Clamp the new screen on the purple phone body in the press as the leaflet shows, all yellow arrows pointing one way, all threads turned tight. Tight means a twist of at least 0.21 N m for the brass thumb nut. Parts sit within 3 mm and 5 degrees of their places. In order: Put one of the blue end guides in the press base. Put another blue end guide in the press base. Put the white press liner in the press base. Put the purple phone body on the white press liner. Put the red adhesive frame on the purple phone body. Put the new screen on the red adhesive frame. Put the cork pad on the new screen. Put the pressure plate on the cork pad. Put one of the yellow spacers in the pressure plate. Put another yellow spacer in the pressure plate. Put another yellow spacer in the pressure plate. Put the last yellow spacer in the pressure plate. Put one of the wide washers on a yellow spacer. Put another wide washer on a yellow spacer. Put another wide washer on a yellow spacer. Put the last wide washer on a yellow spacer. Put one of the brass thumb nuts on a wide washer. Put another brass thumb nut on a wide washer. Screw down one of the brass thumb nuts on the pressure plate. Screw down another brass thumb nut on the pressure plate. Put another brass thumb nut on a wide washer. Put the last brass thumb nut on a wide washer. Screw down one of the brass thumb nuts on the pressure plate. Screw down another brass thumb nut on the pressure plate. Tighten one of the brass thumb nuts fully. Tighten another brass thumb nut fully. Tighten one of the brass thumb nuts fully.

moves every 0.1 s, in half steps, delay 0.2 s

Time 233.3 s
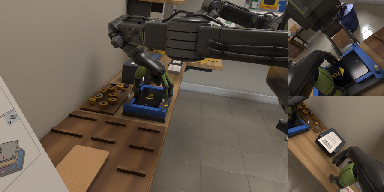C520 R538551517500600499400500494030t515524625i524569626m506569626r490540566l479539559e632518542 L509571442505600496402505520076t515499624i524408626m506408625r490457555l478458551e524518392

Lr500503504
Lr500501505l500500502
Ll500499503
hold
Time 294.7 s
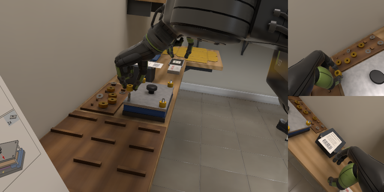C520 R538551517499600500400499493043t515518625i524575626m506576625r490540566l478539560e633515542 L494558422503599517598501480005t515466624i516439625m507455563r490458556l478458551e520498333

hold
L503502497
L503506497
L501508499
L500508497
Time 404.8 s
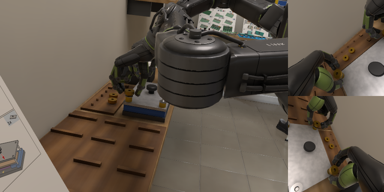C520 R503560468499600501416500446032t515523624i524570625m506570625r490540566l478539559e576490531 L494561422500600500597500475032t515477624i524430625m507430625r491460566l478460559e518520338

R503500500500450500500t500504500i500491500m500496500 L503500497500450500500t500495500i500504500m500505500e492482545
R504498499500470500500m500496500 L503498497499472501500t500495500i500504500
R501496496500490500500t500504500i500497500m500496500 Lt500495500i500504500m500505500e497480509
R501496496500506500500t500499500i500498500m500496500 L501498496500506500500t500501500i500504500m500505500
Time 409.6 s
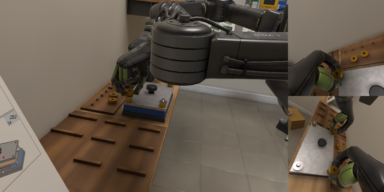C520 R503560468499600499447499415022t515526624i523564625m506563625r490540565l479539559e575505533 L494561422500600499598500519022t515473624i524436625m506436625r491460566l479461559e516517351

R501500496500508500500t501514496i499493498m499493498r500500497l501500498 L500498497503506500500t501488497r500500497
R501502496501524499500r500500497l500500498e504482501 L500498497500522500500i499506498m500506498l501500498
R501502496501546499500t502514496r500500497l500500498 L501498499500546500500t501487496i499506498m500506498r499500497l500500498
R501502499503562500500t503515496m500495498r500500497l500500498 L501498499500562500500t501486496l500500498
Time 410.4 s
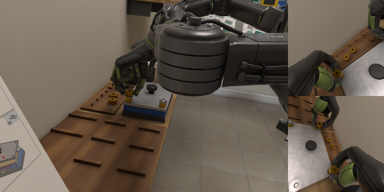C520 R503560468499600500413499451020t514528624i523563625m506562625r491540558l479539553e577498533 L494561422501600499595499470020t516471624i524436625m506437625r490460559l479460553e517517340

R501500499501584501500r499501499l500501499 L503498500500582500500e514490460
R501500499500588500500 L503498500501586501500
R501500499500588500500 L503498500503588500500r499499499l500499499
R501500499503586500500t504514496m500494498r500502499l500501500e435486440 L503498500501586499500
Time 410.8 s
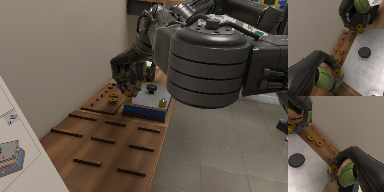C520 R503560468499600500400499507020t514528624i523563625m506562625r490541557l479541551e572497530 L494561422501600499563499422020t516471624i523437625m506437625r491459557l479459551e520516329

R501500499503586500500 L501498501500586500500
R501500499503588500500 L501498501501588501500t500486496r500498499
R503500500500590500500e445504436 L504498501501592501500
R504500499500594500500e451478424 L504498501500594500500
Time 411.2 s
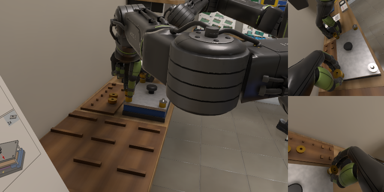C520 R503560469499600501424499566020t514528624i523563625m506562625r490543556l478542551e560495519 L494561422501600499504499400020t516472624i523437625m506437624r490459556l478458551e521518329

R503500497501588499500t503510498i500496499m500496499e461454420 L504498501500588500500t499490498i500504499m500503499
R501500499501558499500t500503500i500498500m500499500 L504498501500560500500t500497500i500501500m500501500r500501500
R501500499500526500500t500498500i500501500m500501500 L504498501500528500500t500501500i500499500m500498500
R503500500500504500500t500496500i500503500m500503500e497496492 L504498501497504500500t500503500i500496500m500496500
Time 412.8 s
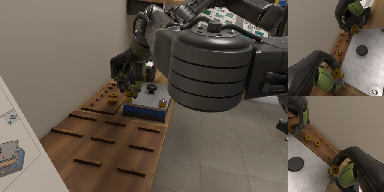C520 R503560468500600501400500500032t515523624i524570625m506570625r490540565l479539558e570490526 L494561422501600500568499426032t515477624i524430625m506430625r490459563l478461558e521517328

R500498500499434501500 L500498497500432500500r500500502
R499498499499436501500 L500498497499434499500
R500498497499436501500e499550513 L501498499497434500500
R501496499500434500500e493574513 L501498499497434500500
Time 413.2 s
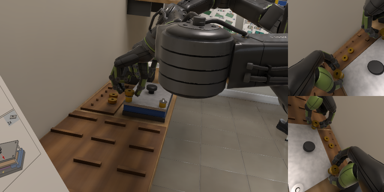C520 R503560468499600501414500448032t515523624i524570625m506570625r490540566l479539559e576491531 L494561422500600501596500472032t515477624i524430625m506430625r490459565l479461560e518516337

R503498500500444500500t500505500i500496500m500495500e489568506 L501498499499444499500t500496500i500504500m501504500
R504498499499464501500 L503498497500466500500
R503498497500482500500i500496500m500495500 L503498497500484500500i500504500m500504500
Rt500498500i500496500m500495500 Lt500501500i500504500m500504500
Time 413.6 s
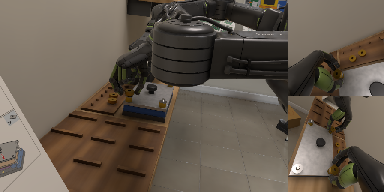C520 R503560468499600500443499418028t515525624i524568625m506568625r490540566l479539559e575503533 L494561422500600500599500515028t515475624i524432625m506432625r490459566l479461560e516517349

Ri500496500 Li500504500m500504500
Rt500503500i500500499m500499500 Li500502500m500499500
Rt500509498i500499499m500498498r500500498l500500499 Lt500495499m500501499l500500499
Rr500500497l501500497 Lt500492499m500502499r500500497l500500497
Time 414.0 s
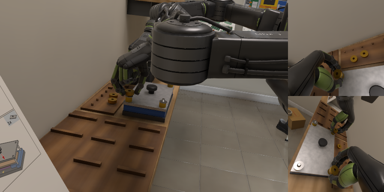C520 R503560468499600500447499415024t515524624i524563625m506563626r490540566l479539559e574504533 L494561422500600500598500519024t515475624i524436625m507435625r490459566l479461560e516517351

Rt500507499m500497499 Lt500494499i499501499
R501496496500506500500t501507499i499497500m500496499r500500497 L503498497500504500500t500494499i499502499m500503499r500500497l501500497
R501498496500514500500t501509498m500495498r500500497l500500498 L501498499500512500500t501494499i499504499m500504499r500500497l501499497
R501498499500534500500i499497499l500500498e511472503 L501498499500534500500t501492498m500505498
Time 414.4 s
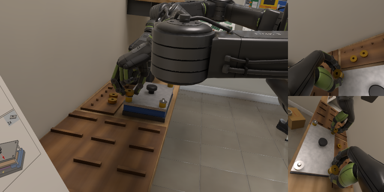C520 R503560468500600500447500415022t515527624i524564625m506563625r490540563l479539557e574504533 L494561422500600500598500518022t515472624i524436625m507435625r490459563l479461557e516517351

R501498499501556501500t502511497r500500497l500501498 L501498499500556500500r500500497l500500498
R501498499501566501500i500497499l501501498 L501498496501566501500t500491498i500503499m499506498r500500497l500500498
R501498499500568500500i500496499m499494498r500501497l500501498e500488497 L500498497501568501500i500504499l500500498e515498439
R500498497500570500500t502511497i500495499l500501498e489504495 L501498499500568500500t498489498r500499498l500499498
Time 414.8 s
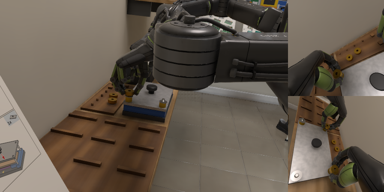C520 R503560468499600500424500435021t515528624i523563625m507563625r490540560l479540554e576499533 L494561422501600500599499488020t517471624i523437625m507435625r490459560l479461554e516517345

R500498497500574500500t502512497i499494498m499493497 L501498499500570500500t498488497i499505499m500506498r499499498
R500498500500580500500t502513497m500493498r499501499l500501499 L501498499501580499500l500499499
R500498500501586501500r499501499l500501499 L500498497501588499500t498487496i499505499m500507498r499499499l500499499e514490460
R501496499501590501500e443488456 L500498497503588500500
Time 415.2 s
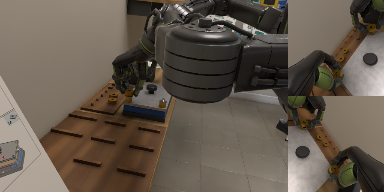C520 R503560468499600500402499483020t515528624i524563625m506563625r490541557l479541552e575498532 L494561422501600499580499440019t517471624i524438625m506436625r490459557l479460552e519516333

R501496499500588500500 L500498500503584500500
R500498500501586499500 L500500500503584500500t497488496r500499499l500499499
R501498499501586499500e438492434 L500500500500586500500
R501498499501588499500 L500498500500590500500e487530545
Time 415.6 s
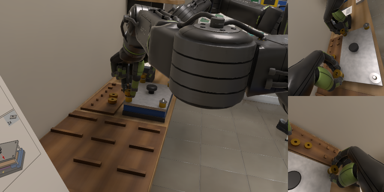C520 R503560468499600500411499546020t515528624i523563624m506562625r490542556l478542551e564496524 L495561422501600499527499404019t517471624i523439625m506437625r490458557l478459551e521515327

R503498500501592499500e448490430 L500498500501592499500
R504498499500594497500i499494499r500501499e455464420 L501500501501594499500i499504499
R504496499501574499500t501506499i500497500m500497499r500501500e469456431 L501498501500576500500t498494499i500502500m500503499
R503496500501542499500t500499500i500500499m500501500r500499500 L503498503500542500500t500501500i500499500m500499500
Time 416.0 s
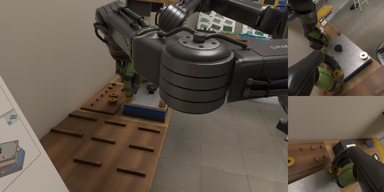C520 R503560469499600501458499591020t515528624i524563624m506562625r490542556l478542551e552495510 L494561422500600499462499408019t517471624i524439625m506437625r490457556l478458551e519521336

Rt500497500i500502500m500502500r500499500 Lt500503500i500498500m500498500
R503498500499498499500t500496500i500504500m500504500 L503498503499496499500t499504500i500496500m500495500
R503498500500468500500t501496500i500504500 L501498501499468499500t499503500i500496500
R503498500500432500500t500498500i500502500m500505500r500500501l500500501 L500498500500432500500t499502500
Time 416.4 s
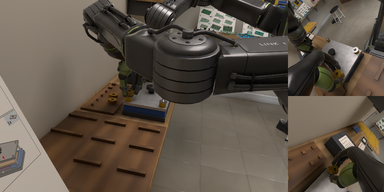C520 R503560469500600501484499599024t514526624i524565625m506565626r490542556l478542551e548490502 L494561422500600500439500421023t518474624i524437625m506435625r490457556l478458551e517521344

R503498497500412500500i500502500r500499502l500498504e539486552 L501498499500412500500i500496500m500498500r500500501l500500501
R501496499500410500500r500499505l500499503 L504498499500410500500t499500500r500501504l500502504
R503498500500410500500i500502501l501498505 L503498500500410500500i500497500l500501503
R501500501499414499500l500500503e555506564 L501498501500412500500t499500500m501499500r500502506l501501504
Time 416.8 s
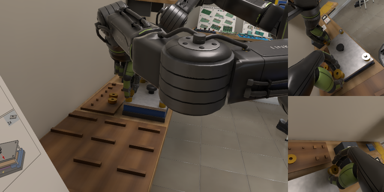C520 R503560468499600501438499578031t515523624i524568625m506570626r490541558l478541553e554488509 L494562422501600499485499401030t517477624i524432625m506431625r490457556l478458551e519521335

R500500500499416499500r500500502l500500503 L501498501500416500500t499500500r500500504e504486487
R500498500499414501500r500500502l500500502 L500498500500414500500r500500504l501502504
R503498500499412501500r500500502 L501498499500412500500r500500502
R503498500499414499500r500500502e547500535 L500496500501414501500r500500502l501501503
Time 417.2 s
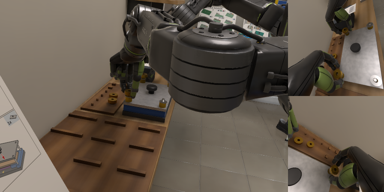C520 R503561468500600501403500524032t515523624i524570626m506570626r490540562l478540557e565488522 L494562422501600499547499412032t516477624i524430625m506430625r490459563l478460556e521517328

R500498500499424499500r500500502l501500501 L500498500501422501500r500500502
R500496500497432500500r500500502 L501498499500430500500l500500501
R501498499497436500500r500500502l501499501 L500498497499434499500r500501501
R500498497499438501500e503534511 L501498499497436500500
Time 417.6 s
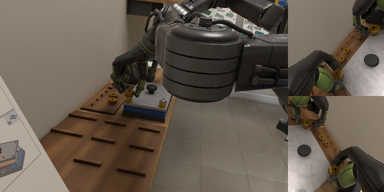C520 R503560468500600501406500465032t515523624i524570626m506570626r490540565l478540559e575490530 L494561422500600501589500454032t515477624i524430625m507430625r490459565l479461559e519516333

R499498499499438501500e495560511 L501498499499436501500
R503498500500436500500t500503500i500495500m500496500e489574509 L501498499500436500500t500497500i500503500m500503500
R503498500500452500500t500505500i500494500m500494500 L501498499499454499500t500496500i500505500m500505500
R503498497499472501500i500494500 L503498497499474499500t500496500
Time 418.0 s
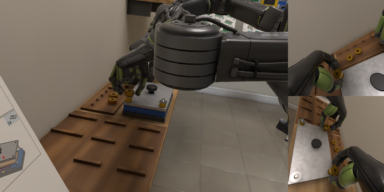C520 R503560468499600500432500426032t515523624i524570626m506570626r490540566l479539560e576497532 L494561422500600501600500501032t515477624i524430625m507430625r490460566l478461559e517516344

Rt500504500i500495500m500494500 Lt499496500i500505500m500505500
Ri500498499m500499499 L503498497500496500500i500504500m500505500
Rt501507498i499497498m500498498r500500498l500501498 Lt499500500i499500500m500501500
R501498499t502511497i499496498m500497498r500500497l501500497 Lt500494498i499502499m499503498r500500499
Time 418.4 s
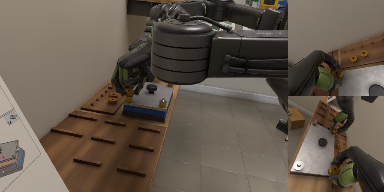C520 R503560468499600499447499415023t514526625i524563626m506563626r490540566l479539560e575504533 L494561422500600500598500519022t515472624i524436625m507435626r490460566l478461559e516517350

Lt501489497i499504498m499505497r500500497l501499497
Rt501511497i499495499m500496499r500500497l501500497 Lt501486496i500506498m500506497
Rr500500497 L501498496t501488497m500506498r500500497
R499496496i499494499l500500498 L500498494t501488497m500507498r500500497l501500498
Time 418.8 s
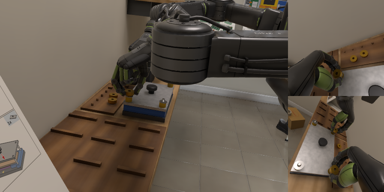C520 R503561468499600499447499415021t515527624i524563625m506563625r490540563l479539557e575504533 L494561422500600500598500519020t515471624i523437625m506435625r490460564l479461558e516517351

R499496496501500499500t502511498m500496499r500500497l500500498 Ll500500498
Rt502513497l500500498 Lr500500497l500500498
Rt502515496i499494498m500495498r500501497l500501498
Rl500501498 Lr500499497l500499498
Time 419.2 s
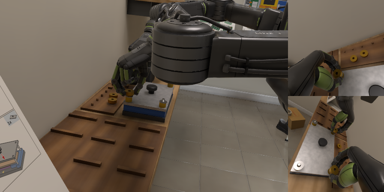C520 R503560468500600500447500415021t514527624i523562625m506562625r490540560l479539554e574504532 L494561422500600500598500519020t516471624i524437625m506436625r490460561l479460555e516517351

R500496497500502500500 L500498497500502500500
R501496496500508500500r499501499l500501499 L500498497500508500500
R500496497501520501500 L500498497500520500500r500499498l500499498
R500496497501544501500e510472501 L500498497500542500500
R500496497501562501500r500501499l500501499 L500498497501560501500
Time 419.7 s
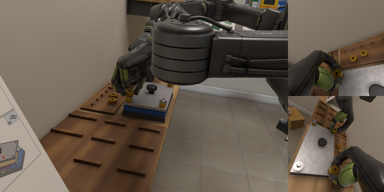C520 R503560468500600500445500417020t514527624i523562625m506562625r490541557l479541552e574504532 L494561422501600500599499516019t516471624i524438625m506436625r490459558l478459553e516517350

R500496497500568500500 L501498499501568501500t499487496i499504499r499499499
R500498497500568500500e497490497 L501498499501570501500e512496442
R500498497500570500500 L501498499500570500500
R499496499501576501500 L501498499500576500500
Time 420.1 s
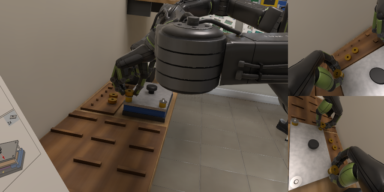C520 R503560468500600500417500445020t514527624i523562625m507562625r490542556l478542551e576498533 L494561422501600500597499478019t517471624i524438625m506437625r490458556l478459551e517517340

R499496499501582501500 L501498499503584500500e516492452
R500496497501588501500 L501498499503588500500
R501496499501588501500 L501498499503588500500t497487497r500499500
R501496499501586499500e438488446 L500498500503586500500
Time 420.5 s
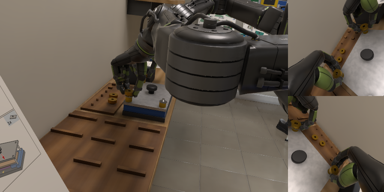C520 R503561468499600500400499497020t514527624i523562625m506562625r490542556l478542551e572497530 L494562422501600499570499429019t517471624i524438625m506437625r490458556l478459551e520516329

R501496499501586499500 L500498500501586501500
R501496499503588500500 L500498500501588501500
R501496499501590499500e444500432 L500500500501592499500
R503496497501594499500e449490429 L501500501501594499500
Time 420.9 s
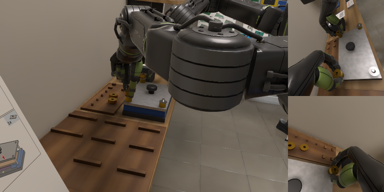C520 R502560468499600500418499558020t513527624i523562625m507563625r490542556l478542551e560496519 L494562422501600499514499401019t517471624i524438625m506436625r490457556l478459551e521517329

R503496497501590499500t504511498i500495499m499496499r500501500e459466424 L501498501500590500500t498491497i499503499m500505498
R503496497501562499500t501503500i500498500m500498500e477462444 L503498503501564501500t499497499i500501499m500502499
R504496499501530499500t500498500i500501500m500501500r500499500e490476468 L504498501503532500500t500501500i500499500m500499500
R504496499501506499500t500496500i499503500m501502500r500499500 L503498500500506500500t500503500i500497500m500496500
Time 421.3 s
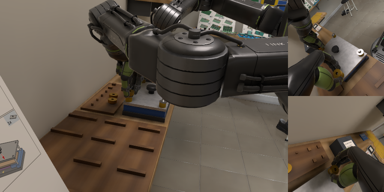C520 R502561468499600501472499596020t513528624i524563625m506564625r490542556l478542551e549493505 L494562422501600499449499414019t517471624i524437625m506436625r490457556l478459551e517520341

R504496499500486497500t501495499i499504499m500504499e504484499 L503498503500488500500t499505500i500495500m500495500
R503498500499452499500t500496500 L501498501500454500500
R501498499499422499500t500499500i500502500 L501500499500422500500t500502500
R503498500500410500500i500503500m500502500r500500501l500499501 L503498500500408500500t500501500m500499500r500501502l500501501
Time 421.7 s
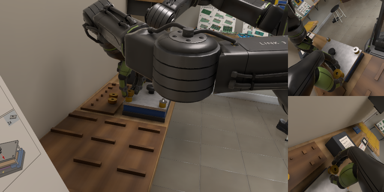C520 R502560468500600501480499598027t513524624i523566625m507567625r490542556l478542551e549488501 L494562422500600499441500419026t517474624i524434625m506433625r490457556l478459551e517520343

R503496500500410500500t501501500r500498503 L503496500500408500500t499500500i500499501m500499500r500503504l500501503
R501498501500412500500t502500500i501502500r500499506l501498505 L501496501500412500500i500498501r500502506l501503504
R500500500499414501500r500499504l501499503 L501498501500416500500r500501504l501501505e508492477
R500500500497416500500r500500503l501499506 L501498501500416500500t499500500
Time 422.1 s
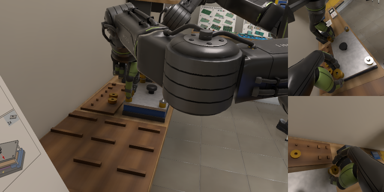C520 R502560468500600501426499568031t513523624i523569625m506569625r490541557l478541551e557487513 L494562422500600499500499400031t516477624i524431625m506430625r490459558l478459552e520519330

R501498501499414499500r500500502e557514553 L501498499501412499500r500500502l500500503
R503498500500412500500r500500502l500499504 L500496500501410501500r500500502
R503498500499418501500r500500502l500500502e543510533 L500498500501416501500r500500502l500500502
R501500501497428500500r500500502l500500501 L500498500500426500500r500500502l501500502
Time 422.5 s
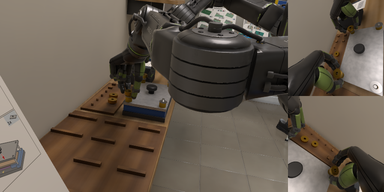C520 R502560468500600501400500509032t515523624i524570625m506570625r490540562l479540557e569490526 L494562422501600499560499420032t515477624i524430626m506430625r490460562l478461557e521516328

R500498500499436499500r500500502 L500498497500434500500r500500502
R500498497499436499500 L501498499499436501500
R500496497499436501500e502536510 L501498499499436499500
R501498499499436501500e493564510 L501498499499436499500
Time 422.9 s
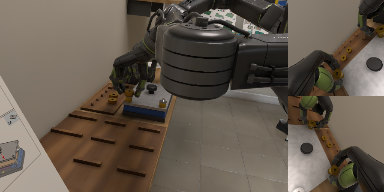C520 R503560468500600501413500450032t515523624i524570625m506570625r490540565l479539559e576493531 L494562422500600501595500470032t515477624i524430626m506430625r490460565l479461560e518516339

R503498500500442500500t500507500i500496500m500496500e489566506 L501498499499442499500t500495500i500506500m500505500
R503498500499460501500t500499500 L501498499499462501500
R503498497499480501500i500496500m500496500 L503498497500480500500i500506500m500505500
Ri500496500m500496500 Lt500501500i500505500m500505500
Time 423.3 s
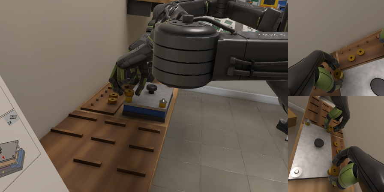C520 R502560468500600500440500420031t515523624i524569625m506569625r490540566l479539559e575502533 L494561422500600501599500510030t515476624i524431626m506431625r490460566l479461560e516517348

R501498496501498499500t500499500i500496500m500496500 Lt500497499i500502499m500501499
Rt500501500i500501500m500501500 Lt500492498i499503499m500502499r500500498l500500498
Rt500507499i499499499m500499499l500500499 Lt501489497m500502498r500500497
Rt500507500i500498500m500498500l501500500 Li499503499m500503499l501500497
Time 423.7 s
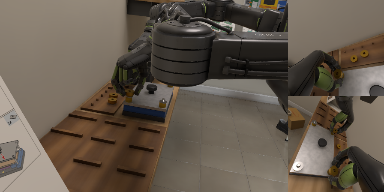C520 R503560468499600500447499415027t515522624i524564625m506563625r490540566l479539559e574504532 L494561422500600501598500519023t515474624i524437626m506436625r490460566l479461560e516517350

Rt500502500i500499500m500499500 Lt501490498i500505499m500504499r500500497l501499497
R503498497t501506499i500498500m500498500r500500499l500500499 L500498497r500500497
R501500499t501512497i499496499m500496498r500500497l500500497 Ll500500498
R501500499t501513497i499495499m499495498 Lt500489497m499505498r500500497l500500498
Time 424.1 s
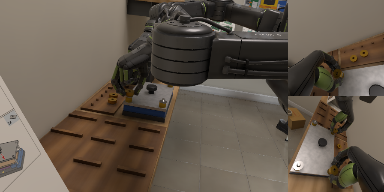C520 R503560468500600500447499415023t515525624i524563625m506563625r490540566l479539559e574504532 L494562422500600500598500519020t515472624i524437625m506436625r490460563l479461557e516517350

Rt501514497i499493498m499493498r500500497l501501497 Ll500500498
Rr500500497 Li499505498r500499497l500499498
Rt502513497l500501498 Lt501488497l500499498
R501498499500504500500r500500497l500500498 L500498497500504500500r500499498l500499498
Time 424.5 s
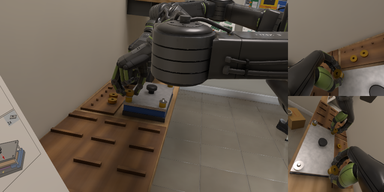C520 R503560468500600500447499415020t514527624i524562625m506562624r490540563l479540556e574504532 L494562422500600500598500519020t515472624i524438625m506436625r490460559l479460554e516517350

R501498499500512500500m500495498l500500498 L501498499500510500500
R501500499501530501500r500501497l500501498e507478501 L501498499500528500500t501487497r500499499l500499499
R501500499501552501500 L501498499500550500500i499506498
R501498499501566501500 L500498497500564500500r500498499e509492445
